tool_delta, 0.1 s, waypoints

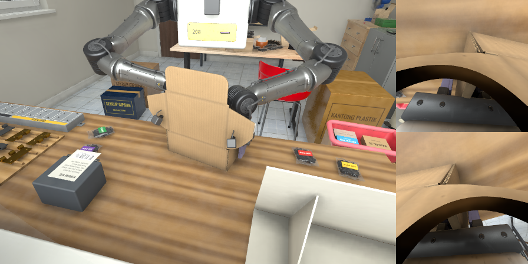R -61 447 694, 0 100 0, -87 0 48, 23. L 124 448 591, 2 100 -1, -88 2 48, 30. Base. Camera 480, 0 54 84, 100 -1 0

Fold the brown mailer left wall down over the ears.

R500500500499500499540 L500500500502500500540 B500500500
